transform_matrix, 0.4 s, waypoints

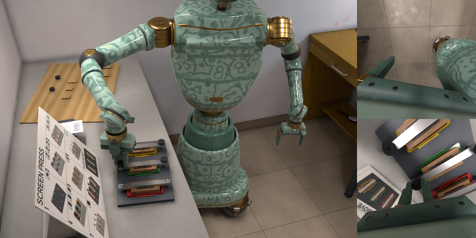R 541 -379 861, 0 0 -100, 22 97 0, 24. L 83 406 527, 1 0 -100, 0 -100 0, 110. Base. Camera 1432 -195 1744, -79 2 -61, 2 100 0
right matrix: -0.975 0.224 0.001 0.541 0.224 0.975 0.004 -0.379 0.000 0.004 -1.000 0.861; gripper: 0.024
left matrix: 1.000 -0.001 0.008 0.083 -0.001 -1.000 0.002 0.406 0.008 -0.002 -1.000 0.527; gripper: 0.110
base: 0.000 0.000 0.000

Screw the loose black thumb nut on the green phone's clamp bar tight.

right matrix: -0.415 0.910 0.003 0.541 0.910 0.415 0.003 -0.379 0.001 0.004 -1.000 0.861; gripper: 0.020
left matrix: 1.000 0.000 -0.001 0.083 0.000 -1.000 0.000 0.406 -0.001 0.000 -1.000 0.528
